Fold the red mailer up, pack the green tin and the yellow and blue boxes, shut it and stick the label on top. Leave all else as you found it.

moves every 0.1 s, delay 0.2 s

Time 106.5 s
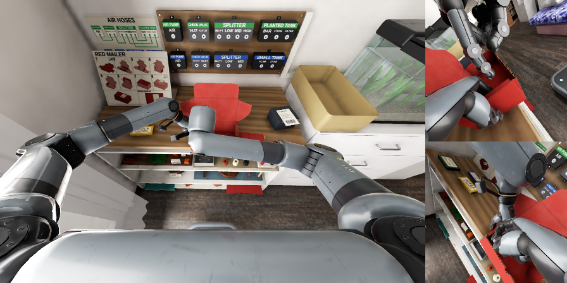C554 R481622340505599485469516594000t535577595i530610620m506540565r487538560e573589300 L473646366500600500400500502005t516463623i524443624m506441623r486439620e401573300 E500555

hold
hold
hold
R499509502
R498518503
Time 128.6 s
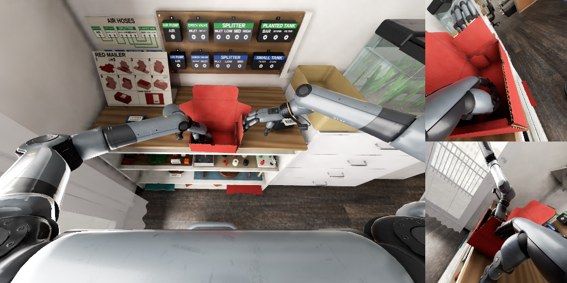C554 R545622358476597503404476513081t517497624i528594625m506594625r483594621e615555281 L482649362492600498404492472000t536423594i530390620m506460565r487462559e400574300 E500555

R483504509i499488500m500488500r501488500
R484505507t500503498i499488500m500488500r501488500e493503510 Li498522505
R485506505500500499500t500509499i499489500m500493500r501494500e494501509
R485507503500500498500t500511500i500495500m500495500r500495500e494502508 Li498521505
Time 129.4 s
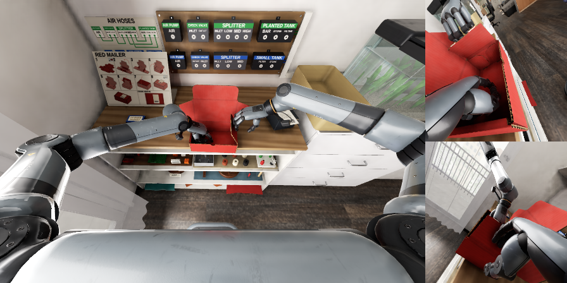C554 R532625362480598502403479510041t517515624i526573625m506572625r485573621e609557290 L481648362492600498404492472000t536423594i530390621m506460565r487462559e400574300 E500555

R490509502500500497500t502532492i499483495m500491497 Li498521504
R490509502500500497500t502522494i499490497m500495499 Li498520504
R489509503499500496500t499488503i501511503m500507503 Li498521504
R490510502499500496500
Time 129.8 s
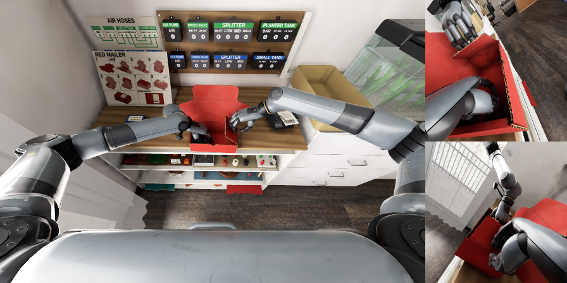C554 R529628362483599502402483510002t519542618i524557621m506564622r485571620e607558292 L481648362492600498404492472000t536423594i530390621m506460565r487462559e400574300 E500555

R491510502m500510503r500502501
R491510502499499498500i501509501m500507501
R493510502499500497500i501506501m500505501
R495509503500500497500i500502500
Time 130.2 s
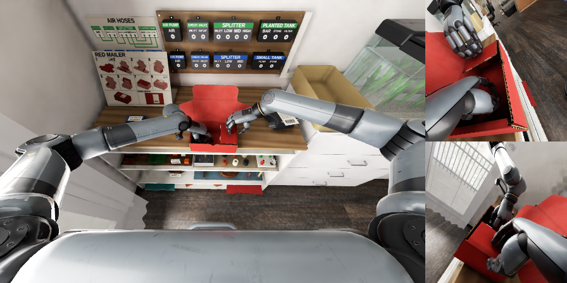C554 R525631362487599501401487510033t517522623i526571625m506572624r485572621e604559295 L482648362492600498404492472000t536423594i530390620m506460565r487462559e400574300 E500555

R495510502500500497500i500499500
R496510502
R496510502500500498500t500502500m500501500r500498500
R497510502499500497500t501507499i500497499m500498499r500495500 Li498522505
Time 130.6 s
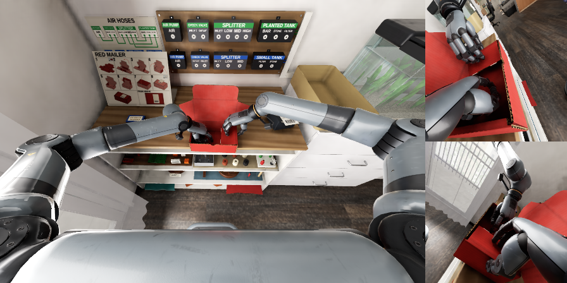C554 R524635363491600501401491510038t516519624i526573625m506575625r485573621e602560297 L481648362492600498404492472000t536423594i530390620m506460565r487462559e400574300 E500555

R500510502499500496500t501509499m500497499
R503510502499500496500
R502511502
R500514502i500498500m500499500
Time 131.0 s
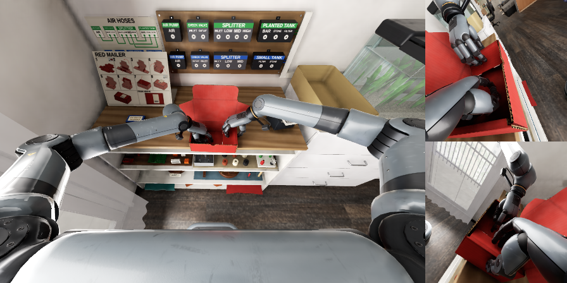C554 R524638363495600501401495510033t517522623i526571624m506573624r485569621e601560298 L482648362492600498404492472000t536423594i530390620m506460565r487462559e400574300 E500555

R500516501m500499500r500498499
R499516501t500506499i500498500m500498500e496504502
R499515501r500499500
R499512502t500505499
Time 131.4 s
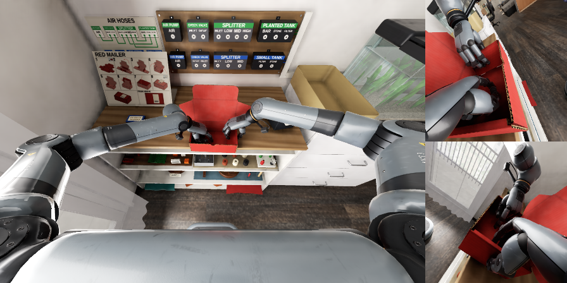C554 R525644363496600500401496510030t517524623i526569624m506571624r486568620e600563298 L481648362492600498404492472000t536423594i530390620m506460565r487462559e400574300 E500555

R499509501t500503500i500501500r500501500 Li498522506
Rt500501500m500501500r500499500
hold
Rt501501500i500501501r500500501 Li498521505
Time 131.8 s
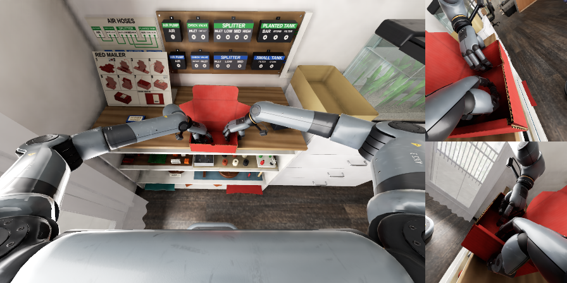C554 R525646363496600500401496510030t516523623i526570624m506571624r485569621e599564299 L481648362492600498404492472000t536423594i530390621m506460565r487462559e400574300 E500555

Rt501504499i500499500r500499500
R500502502t502516497i499493499m500497500r500497499 Li498520505
R501502502t502518496i499491498m500496499
R501502502t502518496i499492498m500495499
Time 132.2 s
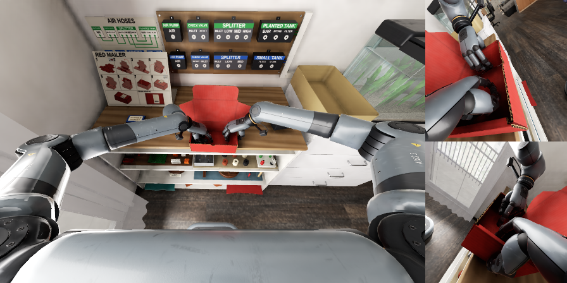C554 R525646363496600500401496510029t516524623i526569624m506571624r485569621e599564298 L481648362492600498404492472000t536423594i530390621m506460565r487462559e400574300 E500555

R501501502500500502500t502517495i499492498m500495499r500497499
R502501502500500503500t502518495i499491498 Li498520504
R502501502500500504500t502518495i499490498m500495499
R502501502501500505500t502519494i499489497r500497499
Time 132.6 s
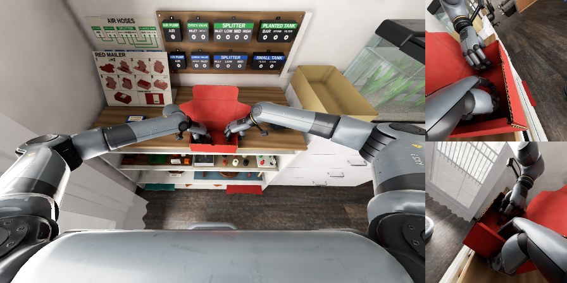C554 R526647363494600500401494510022t517529622i525567624m506568624r486568621e600565297 L481649362492600498404492472000t536423594i530390621m506460565r487462559e400574300 E500555

R503500501501500505500t502519494i499487496m500493498r500496499 Li498522504
R503500502500501505500t502520494i499486496
R503499502500501506500t502520494m500492498
Rt502520493i499486495m500492497r500496499 Li498523505
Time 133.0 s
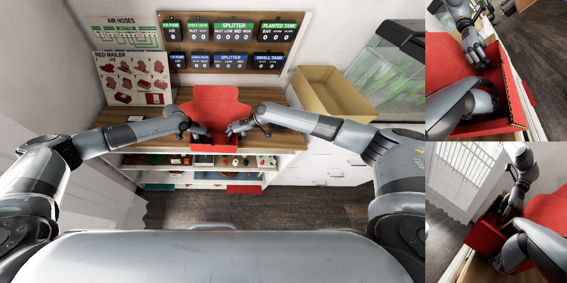C554 R527647363485599501402485510016t517533622i525564624m506566624r486567620e601567295 L482649362492600498404492472000t536423594i530390620m506460565r487462559e400574300 E500555

R500499502t503520493i499486496m500492498r500496499
Rt503520493i499486496m500493498r500496499 Li498522505
Rt503520492i499488496r500499500
Rt502521491i499487495m500494498r500499500
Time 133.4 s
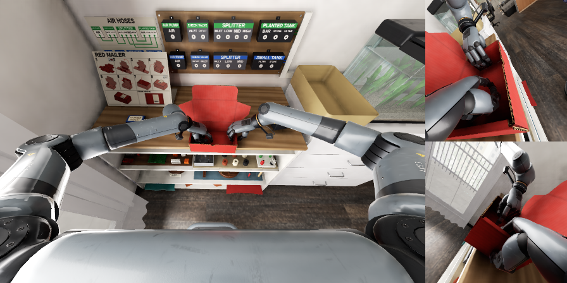C554 R528647363483599502402483510005t517539621i525559623m506561623r486563619e602568294 L481648362492600498404492472000t536423594i529392621m506460565r487462559e400574300 E500555

Rt503522491i499486495m500493498 Li498519505
Rt503523490i499485494
R498500502499500496500t503519492i499488496m500494498 Li498519504
R497502502499500491500t502516494i499491497m500495498 Li498518504
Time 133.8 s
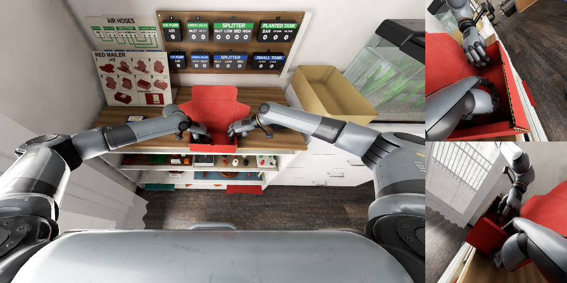C554 R528646363483599502402483510004t517539622i525558623m506560623r486563620e602568294 L481648362492600498404492472000t536423594i529392622m506460565r487462559e400574300 E500555

R496503502499500488500t501513495i499492497m500496498r500500501
R496503502499500489500t501511496 Li498517504
R497503502499500493500t501510497i500494498m500497499 Li499516504
Rt501509497m500498499r500499500
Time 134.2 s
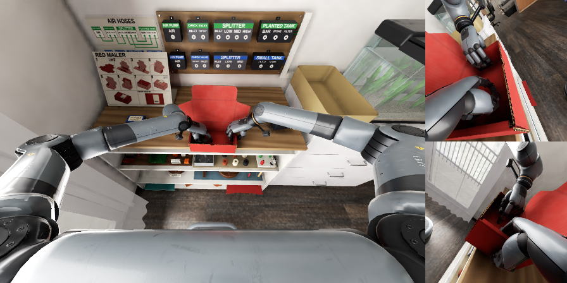C554 R527647363498600501401498511005t516537622i525558623m506559623r486563620e600564298 L481648362492600498404492472000t536423594i529392622m506460565r487462559e400574300 E500555

Ri500496499m500499500
Li499516504
Rt500509497
Li499515504
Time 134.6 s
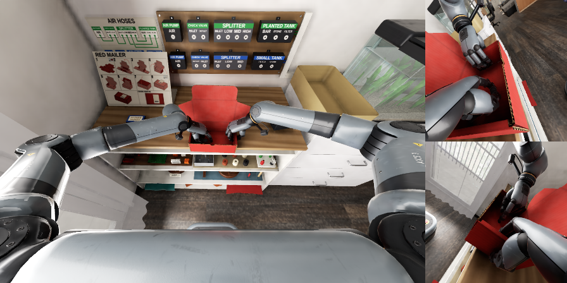C554 R527647363500600500401500511005t516537622i524558624m506559623r486562620e599563299 L481648362492600498404492472000t536423594i529392621m506460565r487462559e400574300 E500555

Rt500508498i500497499
Li499515503
Rt500509497i500496499m500498499 Li499515503
L494512496498499507500
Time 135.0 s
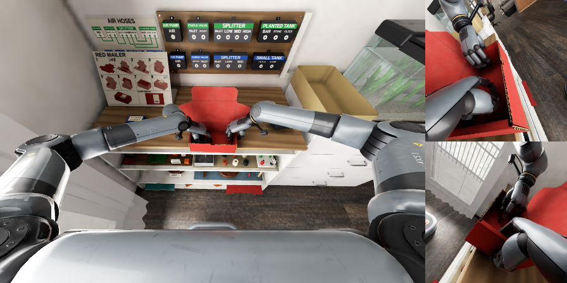C554 R527646363500600500401500511006t516536623i524558624m506559623r486562620e600563299 L481648362492600498404492472000t536423594i529391621m506460565r487462559e400574300 E500555

Rt500509497m500497499 L496495494497494507500i499515504
L498475491497488506500
L503460491499486505500i500503501
L508457490499486503500i501491498
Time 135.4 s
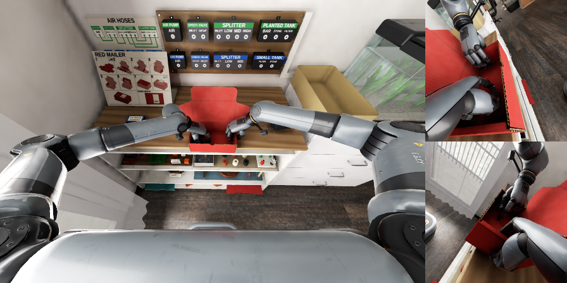C554 R527646363500600500401500511005t516537622i524558624m506559623r486562620e600563297 L480644359489599495408488463000t536423594i528404624m506460565r487462559e397571298 E500555

L516463488499486502500i501489497
L523471486499486502500i501489497
L530477484500486501500
L535481482500485500500
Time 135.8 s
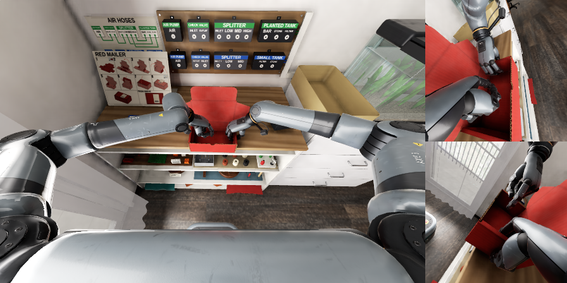C554 R527646363500600500401500511005t516537622i525558624m506560623r486562620e600563298 L488626353487599491420485442000t536423594i529392621m506460565r487462559e396568299 E500555

L535487481500484500500e520507513
Re499498502 L532494483500483501500
L530498484500483501500
L530500485500484500500
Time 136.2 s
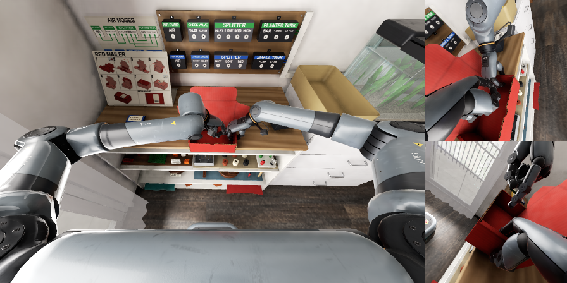C554 R527646363500600500401500511005t516537622i525558624m506560623r486562620e600563298 L501621345489599489435484426000t536423594i529390621m506460565r487462559e404571304 E500555

R501503499 L530501485500484499500
L528501486500485500500
L517500492500490500500
hold
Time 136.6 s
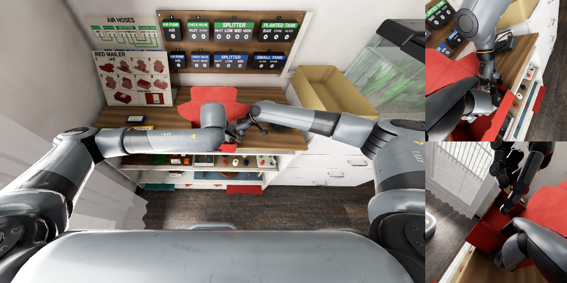C554 R527646363500600500401500511005t516537622i525558624m506560623r486562620e600562298 L514621339493599486454484412000t536423594i529390621m506460565r487462559e417577307 E500555

L500501500
Rt501507498m500496498
hold
hold
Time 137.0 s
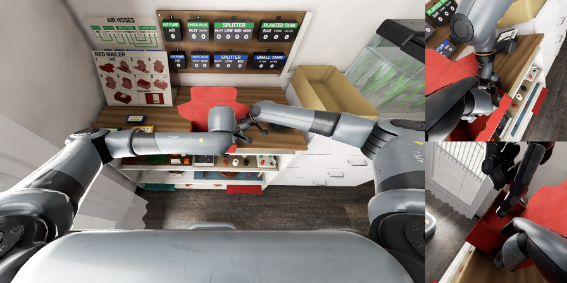C554 R527646363500600500401500511005t516537622i525558624m506559623r486562620e600562298 L516621338493599486457485411000t536423594i529390621m506460565r487462559e419578308 E500555

hold
L499501501
hold
hold
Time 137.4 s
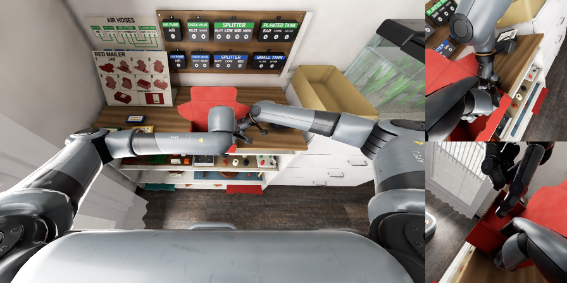C554 R527646363500600500401500511005t516537622i525558624m506559623r486562620e600562298 L515621338493599486457485411000t536423594i529390621m506460565r487462559e418578308 E500555

hold
L499510504
L497519507500499500500
L497518505
L499512501
